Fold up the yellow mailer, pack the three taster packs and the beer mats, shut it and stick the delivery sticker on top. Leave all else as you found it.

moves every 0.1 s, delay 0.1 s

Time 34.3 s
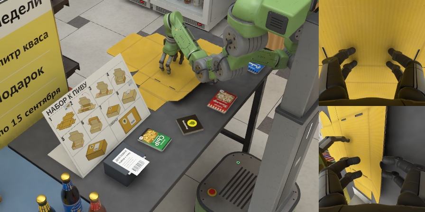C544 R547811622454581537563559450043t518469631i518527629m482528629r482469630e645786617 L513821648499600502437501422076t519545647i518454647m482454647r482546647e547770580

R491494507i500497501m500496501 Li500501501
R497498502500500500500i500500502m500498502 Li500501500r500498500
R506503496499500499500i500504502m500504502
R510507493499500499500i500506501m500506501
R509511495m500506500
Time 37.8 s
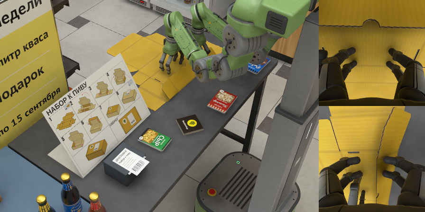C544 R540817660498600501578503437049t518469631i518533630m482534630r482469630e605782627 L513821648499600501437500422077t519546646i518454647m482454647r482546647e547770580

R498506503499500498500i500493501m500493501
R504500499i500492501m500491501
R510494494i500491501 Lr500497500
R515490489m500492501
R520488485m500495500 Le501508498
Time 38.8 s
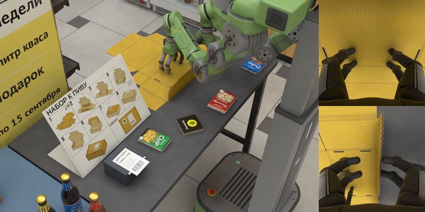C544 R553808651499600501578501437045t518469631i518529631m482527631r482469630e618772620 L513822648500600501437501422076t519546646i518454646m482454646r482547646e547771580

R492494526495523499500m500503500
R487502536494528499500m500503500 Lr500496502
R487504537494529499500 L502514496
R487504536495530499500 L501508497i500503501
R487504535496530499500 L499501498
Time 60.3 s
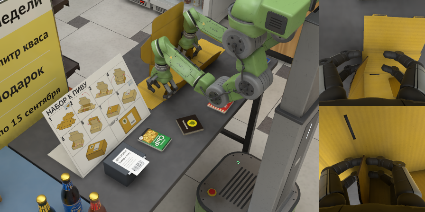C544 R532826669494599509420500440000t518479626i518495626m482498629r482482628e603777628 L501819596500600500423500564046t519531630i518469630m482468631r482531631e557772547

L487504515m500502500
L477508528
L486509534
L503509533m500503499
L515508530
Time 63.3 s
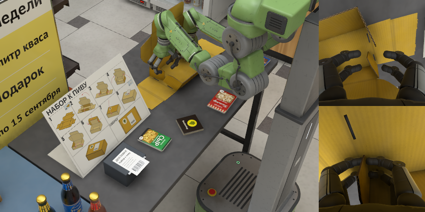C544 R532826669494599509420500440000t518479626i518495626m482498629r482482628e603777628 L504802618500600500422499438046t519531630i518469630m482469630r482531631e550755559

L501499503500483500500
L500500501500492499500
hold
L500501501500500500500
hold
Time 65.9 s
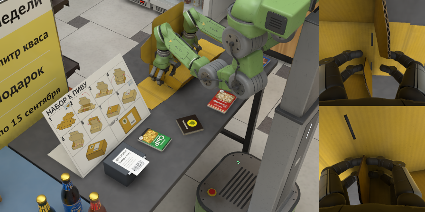C544 R532826669494599509420500440000t518479626i518495626m482498629r482482628e603777628 L503818619500600500435500424039t519530631i518475631m482475631r482525631e550761559

Lt500494500i500505500m500505500r500495500
L499502500i500505500m500505500r500495500
Lt500496500i500505500m500505500r500495500
Lt500496500i500505500m500505500r500495500
L500501501t500496500i500505500m500499500r500495500
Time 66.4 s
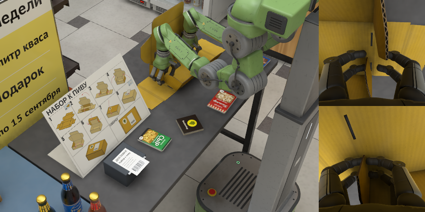C544 R532826669494599509420500440000t518479626i518495626m482498629r482482628e603777628 L503819619500600500435500424024t519523631i518482631m482481631r482518631e550761559

Lt500496500i500505500r500495500
Lt500495500i500505500r500495500
Lt500495500i500505500r500495500
Lt500495500i500505500r500495500
Lt500496500i500505500r500495500
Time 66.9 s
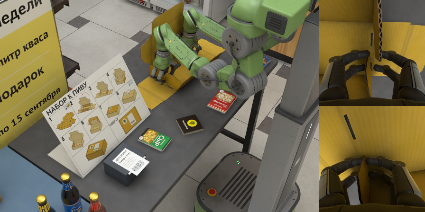C544 R532826669494599509420500440000t518479626i518495626m482498629r482482628e603777628 L503819619500600500435500424010t519515631i518490631m482479631r482510631e550761559

Lt500496500i500505500r500495500
Lt500496500i500505500r500495500
Lt500496500
Lt500500499i500501499m500501499r500500499
Lt500499498i500504497m500505498r500497498
Lt500496496i500508494m500509496r500493495
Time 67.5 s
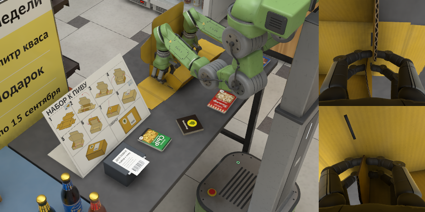C544 R532826669494599509420500440000t518479626i518495626m482498629r482482628e603777628 L503819619500600500435500424001t519511631i518494631m482480630r482505630e550761559

Lt500494496i500510493m500510495r500491494
Li500509495m500507497r500494496
L499501501t500494497i500509495m500507497r500494497
L498504501
L497507502
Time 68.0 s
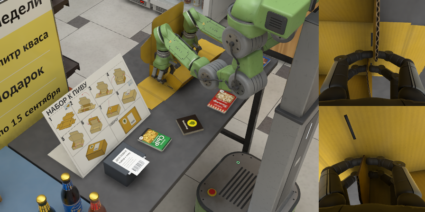C544 R532826669494599509420500440000t518479626i518495626m482498629r482482628e603777628 L503819619500600500435500424000t519510630i518496629m482484629r482500627e550761559

L497510503
L498512503
L498513502
L499514502
L500516501
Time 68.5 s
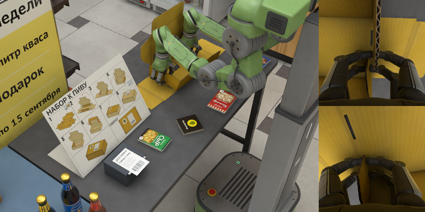C544 R532826669494599509420500440000t518479626i518495626m482498629r482482628e603777628 L501823620500600500435500424000t519510630i518496629m482484628r482501628e549762560

L500516500
L501516500m500506498r500493496
L501515500
L501515500
L501516500
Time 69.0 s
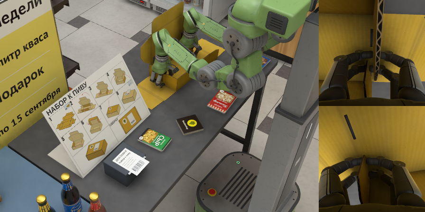C544 R532826669493599509420500440000t518480626i518495626m482498629r482482628e603777628 L501826620499600501435500424000t519510628i518497628m482484628r482501627e549763561

L500516500
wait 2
R502509500t500502500i500497499m500496497r500503499
R502504499t500499500i500499500m500499500r500501500
R500502497i500501500m500501500r500499500
R497499494t500498500i500502500m500502500r500498500
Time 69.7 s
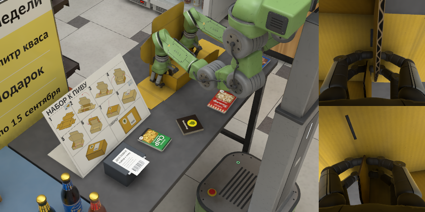C544 R532826668494599509420500440001t518479626i518496626m482498629r482482628e603778628 L501827620499600500435500424000t519510627i518497627m482484627r482501627e549763561

R491497488t500498500i500503500m500503500r500498500
R486496482t500497500i500503500m500503500r500498500
R484495479t500493502i500515502m500513501r500493500
R485493479t500490504i500530502m500524501r500488505
R488485485t500490507i500529502m500527501r500486508
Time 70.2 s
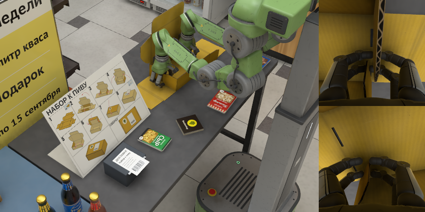C544 R527823659494599509419500441026t518471629i518512628m482511630r482469632e600777626 L501827620499600501435500424000t519510627i518497627m482484627r482501627e549763561

R493477493t500495505i500520502r500486509
R499469504t500500501i500508501r500490507
R507464512t500502499
R521466517t500503498r500500502
R533472518499498499500t500502498r500503500
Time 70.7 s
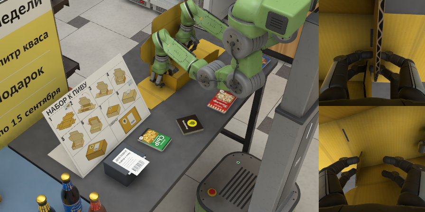C544 R530806661493599509420499441047t519468632i518531630m482530630r482453642e600772627 L501827620500600501435500424000t519510627i518497627m482484627r482501627e549763561

R533482515499490498500r500507498
R526492510500480497500r500509495
R520499507500473497500r500508494
R518501506500470497500r500506493
R517502505500470496500r500505493
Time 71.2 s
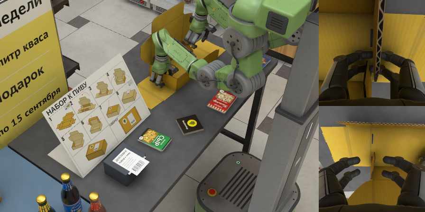C544 R544801665492600506447501415046t519469630i518531630m482530630r482465635e609770626 L501827620500600501435500424000t519510627i518497627m482484627r482501627e549763561

R517503504500470497500r500504495
R517504504500469497500
R518504504500469497500
R517503503500470497500
R517503503500470497500
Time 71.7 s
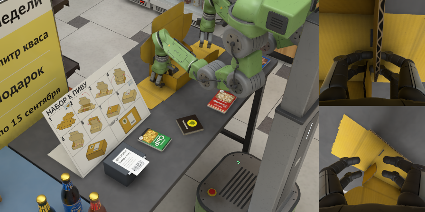C544 R555802666495600503502503400046t519469630i518531630m482530630r482469630e616767624 L501827621499600501435500424000t519510627i518497627m482484627r482501627e549763561

R516503503500470497500
R517504503500470498500
R517504502500470498500
R517504502500469497500
R516504502500470497500e511484492 Le501505500
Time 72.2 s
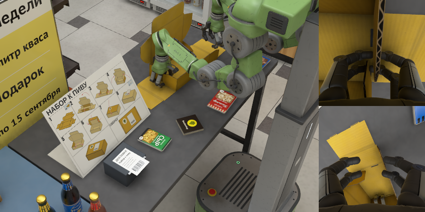C544 R565803667498600501556502417046t519469630i518531630m482530630r482469630e623763620 L501827621499600501435500424000t519510627i518497627m482484627r482501627e549763561

R514503502500474497500
R508502501500483498500
R503502501500492499500
hold
hold
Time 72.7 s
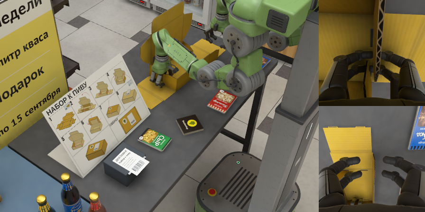C544 R570803667500600500576500435046t519469630i518531630m482530630r482469630e626759618 L501827621499600501435500424000t519510627i518497627m482484627r482501627e549763561

hold
hold
R498516500500501500500
R498530499499502500500
R497535500
R494532503
